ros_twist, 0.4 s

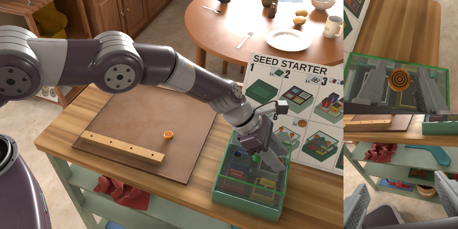R 290 -217 1024, 33 80 -50, 92 -40 -4, 94. L 685 31 993, 48 -49 -73, -70 -71 1, 41. Base. Camera 284 -286 1609, 25 66 -71, 92 -39 -4

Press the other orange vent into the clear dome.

right_twist: {linear: {x: -0.001, y: 0.000, z: 0.000}, angular: {x: 0.00, y: 0.00, z: 0.00}}
right_gripper: {position: 0.094}
left_twist: {linear: {x: -0.081, y: 0.109, z: 0.081}, angular: {x: 0.00, y: -0.01, z: 0.09}}
left_gripper: {position: 0.044}
cmd_vel: {linear: {x: 0.000, y: 0.000}, angular: {z: 0.000}}
